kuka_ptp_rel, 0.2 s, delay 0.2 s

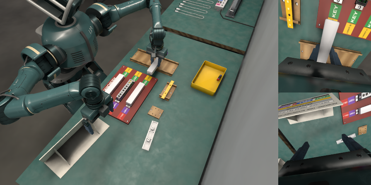R joints 116 51 -96 94 -72 104 -136, 460 -269 994, 0 0 -100, 0 100 0, 110. L joints 107 62 -108 118 -84 84 -31, 396 261 839, -1 -1 -100, -100 -9 1, 33. Torso joints 259. Base. Camera 810 -506 1682, -35 50 -79, 83 56 -1

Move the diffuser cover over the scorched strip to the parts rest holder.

L: PTP_REL {A1 -1.80, A2 2.07, A3 -0.44, A4 -2.80, A5 -1.54, A6 -1.15, A7 -4.68}
L: GRIP(23.1)
